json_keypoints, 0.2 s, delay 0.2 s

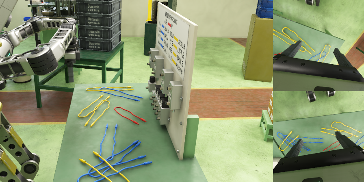R 392 -95 291, 0 0 -100, 0 100 0, 110. L 398 284 250, 0 0 -100, 0 100 0, 110. Base. Camera 396 -1381 758, 22 89 -39, 97 -22 3
{"right": {"points": [391.7, -95.0, 410.9, 391.8, -160.1, 291.0, 391.9, -30.1, 290.9]}, "left": {"points": [397.9, 284.2, 370.3, 397.8, 349.1, 250.3, 398.0, 219.1, 250.4]}, "base": [0.0, 0.0, 0.000]}

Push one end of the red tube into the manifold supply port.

{"right": {"points": [392.3, -95.9, 410.8, 392.3, -160.8, 290.8, 392.3, -30.8, 290.8]}, "left": {"points": [398.7, 282.8, 370.5, 398.6, 347.8, 250.5, 398.8, 217.8, 250.5]}, "base": [111.6, -3.7, -0.076]}
